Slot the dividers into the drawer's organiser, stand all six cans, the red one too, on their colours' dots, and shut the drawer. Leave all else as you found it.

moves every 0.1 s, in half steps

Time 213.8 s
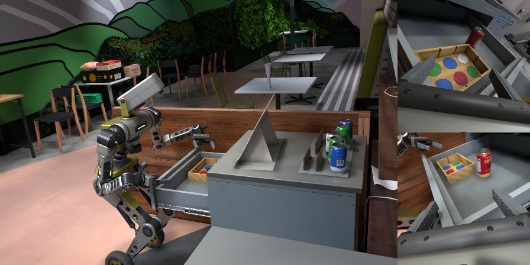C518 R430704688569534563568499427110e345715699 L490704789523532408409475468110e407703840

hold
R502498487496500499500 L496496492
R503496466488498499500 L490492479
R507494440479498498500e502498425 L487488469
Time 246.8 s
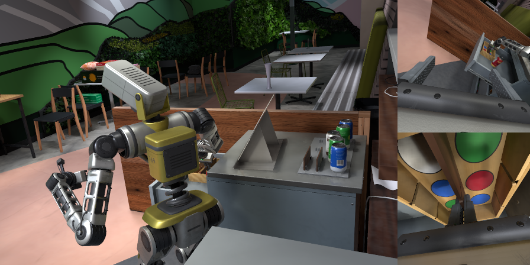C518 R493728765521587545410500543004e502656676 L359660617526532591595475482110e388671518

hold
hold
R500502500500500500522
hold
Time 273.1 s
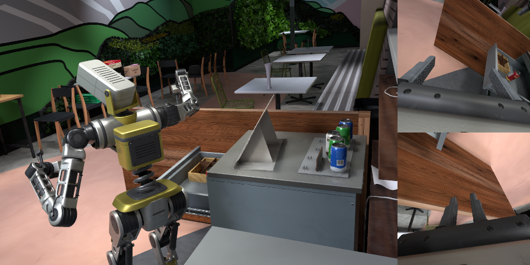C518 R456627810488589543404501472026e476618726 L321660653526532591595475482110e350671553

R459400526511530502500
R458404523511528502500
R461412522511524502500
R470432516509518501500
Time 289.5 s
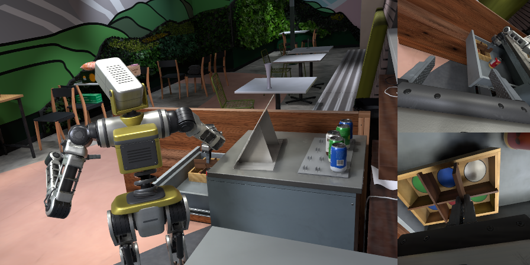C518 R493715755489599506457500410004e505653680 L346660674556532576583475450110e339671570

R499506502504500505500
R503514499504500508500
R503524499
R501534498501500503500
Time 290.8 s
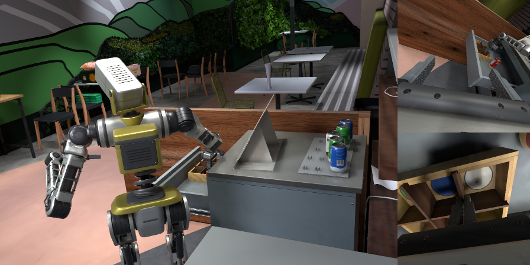C518 R493727754485598508457501410004e501655680 L346660674556532576583475450110e339671570

hold
hold
hold
R500490500
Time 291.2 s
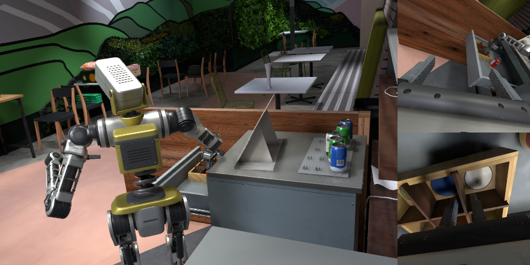C518 R493727754485598508457500410026e501656680 L346660674556532576583475450110e339671570

R500472500
R503446502500504500500
R507420507501508503500
R513406513502514504500
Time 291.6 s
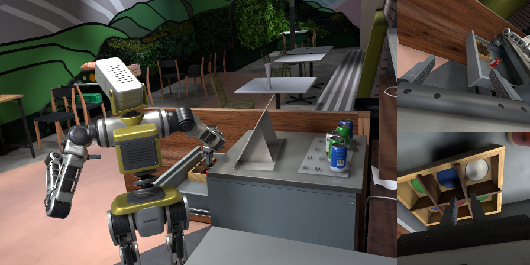C518 R494714756484598509453501412026e506654679 L346660674556532576583475450110e339671570

R523400523504524508500
R529400529508532510500
R531400533508536510500
R528400533508534510500
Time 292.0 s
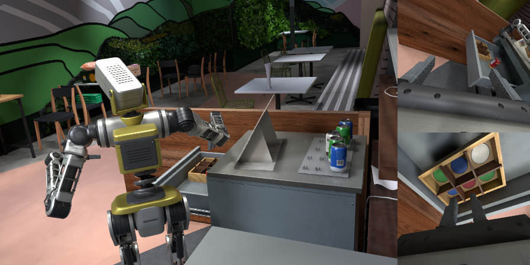C518 R500692762481596519434501425026e511649679 L346660674556532576583475450110e339671570

R530398534508534510500
R529400532508534510500
R529400532509534508500
R527400532510534507500
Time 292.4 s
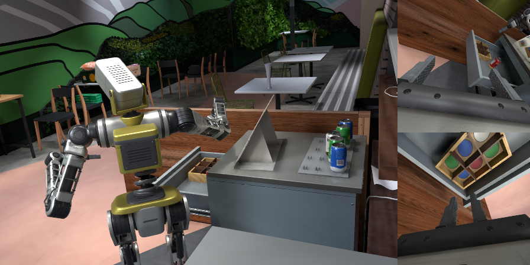C518 R506671769481594530417501444026e513642683 L346660674556532576583475450110e339671570

R526398534511536505500
R527398532511536505500
R527398532511534505500
R527398532511532505500
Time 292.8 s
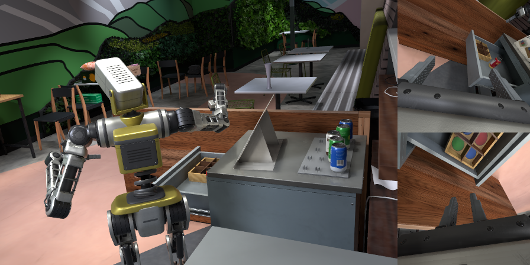C518 R512649775486590541405501467026e513633688 L346660674556532576583475450110e339671570

R527398532512530503500
R528400531512530503513
R529404529512532503500
R530408527512534501520
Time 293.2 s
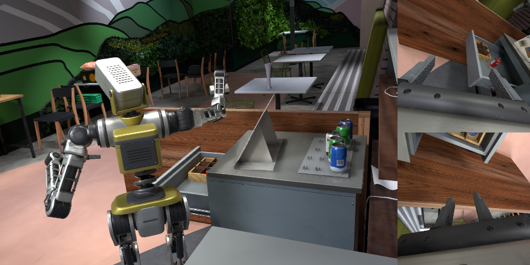C518 R518628782495586551400500490053e510621693 L346660674556532576583475450110e339671570

R532410528513534499500
R530410527513534499517
R531412526513532499500
R527424521511528498507
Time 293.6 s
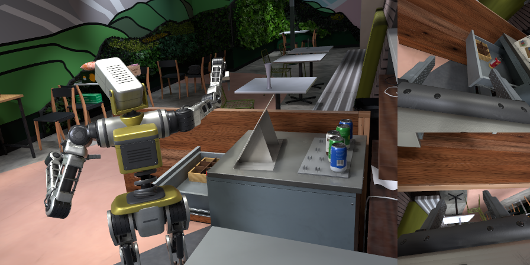C518 R525609787509581558401500514081e505606697 L346660674556532576583475450110e339671570

R522444514508520498500
R512468511506512499500
R507486504
hold
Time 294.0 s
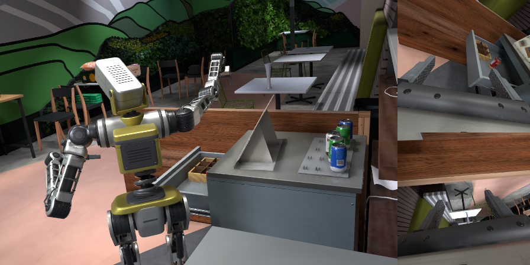C518 R527603789514579560403500522081e503598697 L346660674556532576583475450110e339671570

hold
hold
B500500497
B500500489
B500500478
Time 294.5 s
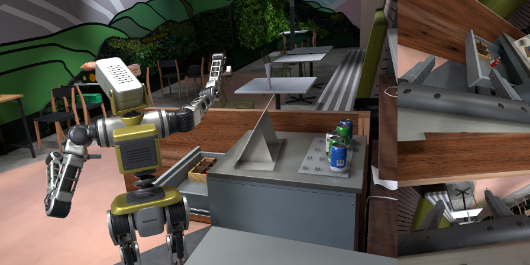C518 R531603786515579559403500524081e504598696 L348660676558532575582475448110e338671572

R503502499 B500500467
L502500501 B500500456
R503500499 B500500446
B500500437
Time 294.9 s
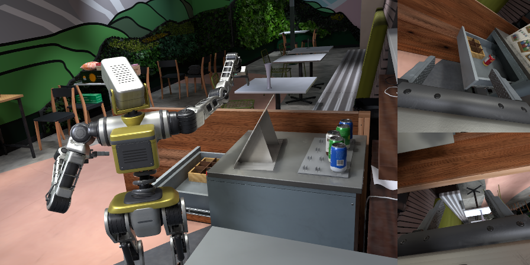C518 R555603769523579557407500537081e515598685 L359660685568532566574475437110e335671582

R501500498 B500500431
R501500498 B500500426
R501500498 B500500422
B500500420
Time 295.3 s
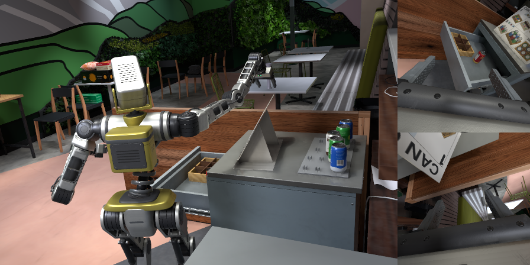C518 R589603735535579550418500557081e530598663 L378660697581532549558475422110e332671601

R501500498 L500500500 B500500420
B500500422
B500500426
B500500432
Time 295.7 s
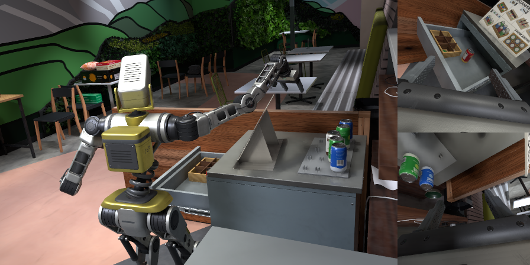C518 R614603693545579541433500574081e541598636 L401660705590532530539475411110e334671622

R499500502 B500500439
B500500447
R499500502 B500500456
R499500502 B500500466
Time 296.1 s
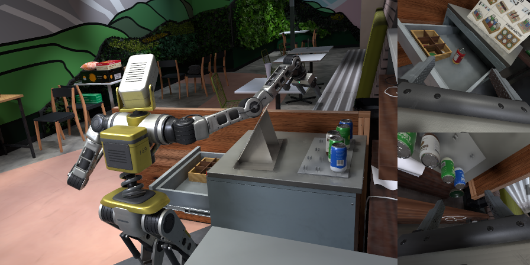C518 R625603664551579534445500583081e544598616 L416660707593533516525475407110e338671636

R498500503 B500500478
B500500490
R499500504 L497500501
hold
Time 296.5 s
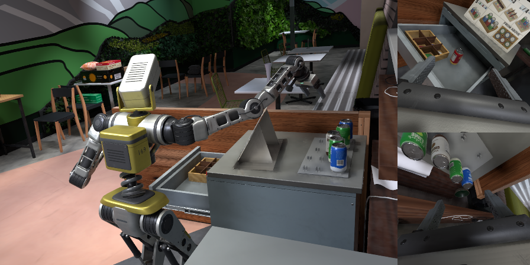C518 R627603659552579532447500585081e545598612 L418660707594532514522475406110e339671639

hold
hold
R497508483499500502500
R493520464498502503500
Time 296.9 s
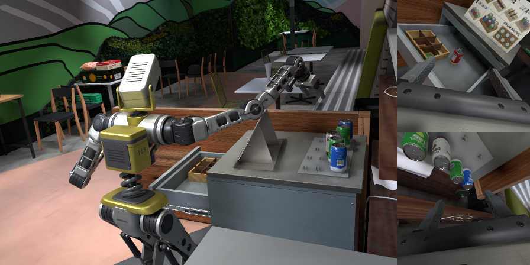C518 R626604657552580532447500585081e545599611 L418660707594532514523475406110e339670639

R493534438498502506500
R492544422497502508500
R492552411494504508500
R496556408494508508500
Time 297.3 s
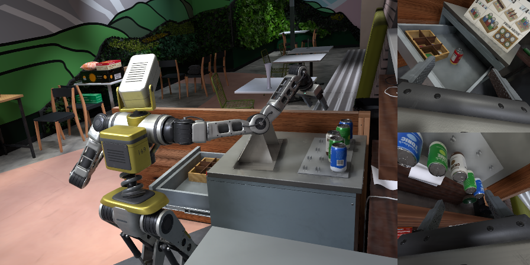C518 R624614640548583528450500586081e548612599 L418660707594532514522475406110e339671639

R503560408496510509500
R509562410496510509500
R513564412496508509500
R515564416496508507500
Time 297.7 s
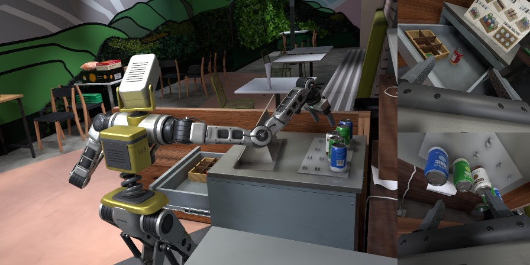C518 R626627621545586523456499590081e549621586 L418660707594532514522475406110e339671639

R516562422496508507500
R514556428497508508500
R513544444498506506500
R510530463498502503500
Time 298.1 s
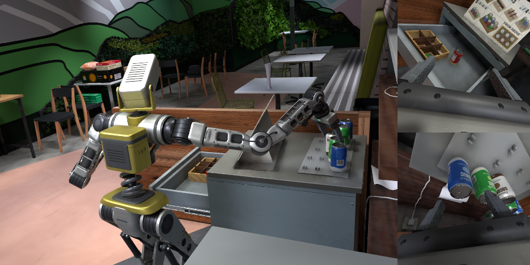C518 R629638607542589519460499592081e547625576 L418660707594532514522475406110e339671639

R505516482
hold
hold
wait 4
R501500503
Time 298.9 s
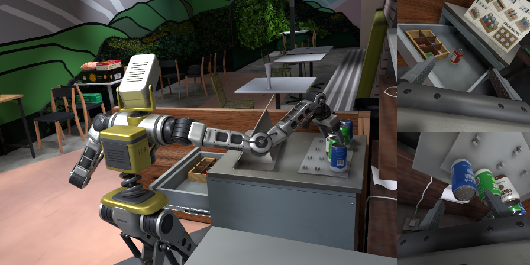C518 R630639606542589519460500592081e547625575 L418660707594532514523475406110e339671639

hold
R500500500
hold
R500502500
R505514503499502502500
